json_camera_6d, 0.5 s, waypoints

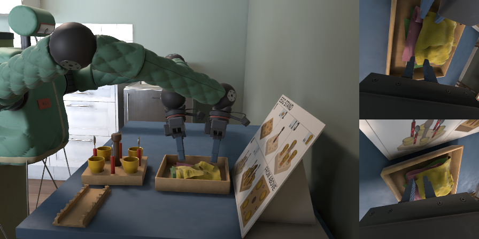R 111 127 1108, -15 98 -12, -8 -13 -99, 22. L 6 122 1119, 13 96 -23, -7 -22 -97, 22. Base. Camera 419, 2 -98 -22
{"right": {"position": [0.111, 0.127, 1.108], "rotation": [0.985, 0.139, -0.098, -0.080, -0.130, -0.988], "gripper": 0.022}, "left": {"position": [0.006, 0.122, 1.119], "rotation": [0.988, -0.147, -0.040, -0.073, -0.224, -0.972], "gripper": 0.022}, "base": [0.000, 0.000, 0.000]}

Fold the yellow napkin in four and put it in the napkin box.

{"right": {"position": [0.113, 0.082, 1.112], "rotation": [0.985, 0.140, -0.102, -0.084, -0.128, -0.988], "gripper": 0.033}, "left": {"position": [0.008, 0.075, 1.131], "rotation": [0.988, -0.151, -0.041, -0.075, -0.227, -0.971], "gripper": 0.033}, "base": [0.000, 0.000, 0.000]}
